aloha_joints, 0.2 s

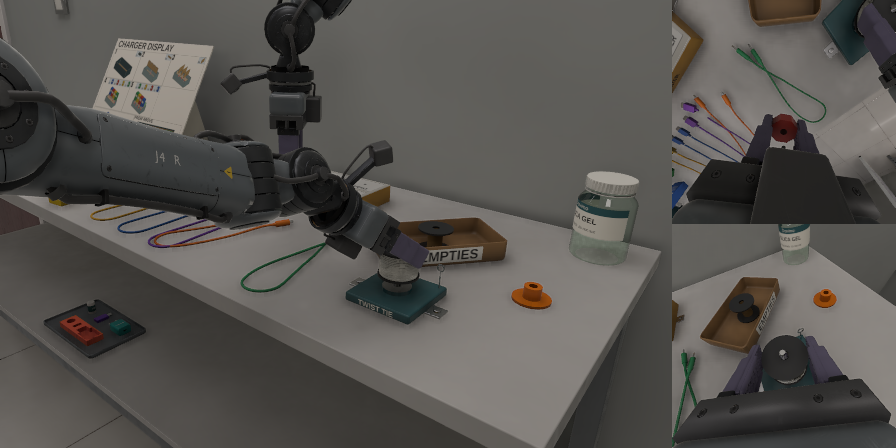R joints 15 23 -73 90 15 -28 -149, 422 54 1030, 63 51 -58, 63 -78 0, 59. L joints 52 43 -91 126 -83 -38 172, 250 168 1103, 0 0 -100, 2 -100 0, 33. Torso joints 742. Base. Camera 382 -642 1337, -7 93 -37, 100 8 2
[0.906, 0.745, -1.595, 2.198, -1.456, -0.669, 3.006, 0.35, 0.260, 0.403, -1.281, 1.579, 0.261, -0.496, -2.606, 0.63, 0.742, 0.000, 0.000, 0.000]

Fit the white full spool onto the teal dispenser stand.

[0.906, 0.746, -1.595, 2.198, -1.455, -0.668, 3.005, 0.00, 0.257, 0.385, -1.289, 1.521, 0.268, -0.455, -2.602, 0.57, 0.742, 0.000, 0.000, 0.000]
